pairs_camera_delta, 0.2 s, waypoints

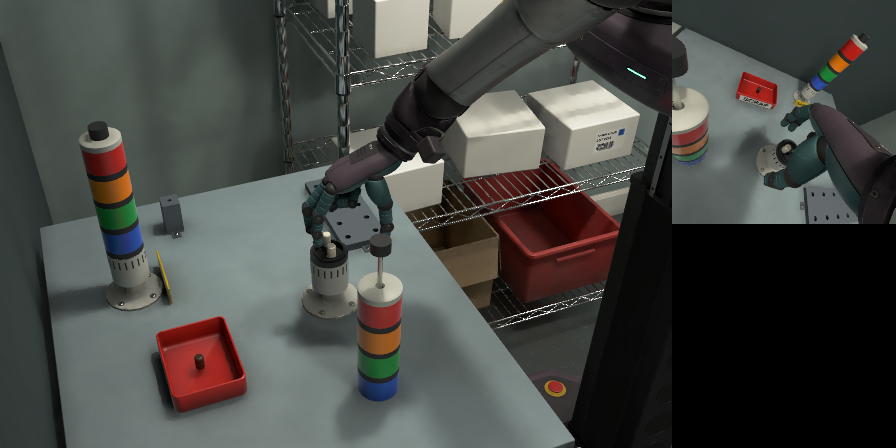R 21 15 1094, -2 86 51, -100 1 -4, 76, tips 15 1 125, 24 92 126, 6 93 125, -10 41 65, -22 39 59. Base. Camera 833, -2 -80 -60

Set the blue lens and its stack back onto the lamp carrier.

position x=+25 y=+20 z=-16 rotation rx=-5.8 ry=+7.1 rz=+6.6 grip=+1 thumb thumb_x=+0 thumb_y=-1 thumb_z=+0 index index_x=+0 index_y=+0 index_z=+0 middle middle_x=+0 middle_y=+0 middle_z=+0 ring ring_x=+0 ring_y=-1 ring_z=+0 little little_x=+1 little_y=+0 little_z=+1 | base forward=+0 left=+0 turn_left=+0.0
